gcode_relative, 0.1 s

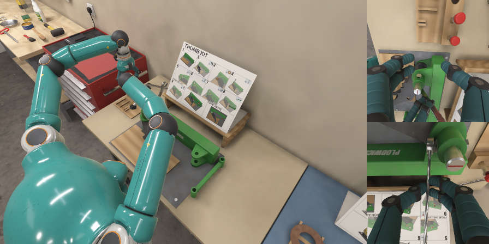R 505 197 187, 49 -1 -87, -3 100 -2, 0, tips 0 -8 145, 12 9 147, -12 7 146. L 496 367 233, 0 0 -100, 100 -1 0, 45, tips 0 32 145, 12 -31 147, -12 -31 147. Base. Camera 60 -404 900, 48 44 -75, 68 -73 0

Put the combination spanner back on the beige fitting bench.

T1 G91 G1 X-0.1 Y-1.9 Z0.0 A0.1 B0.0 C-0.1 S0.0
T2 G91 G1 X0.0 Y0.0 Z0.0 A0.0 B0.0 C0.0 S45.7
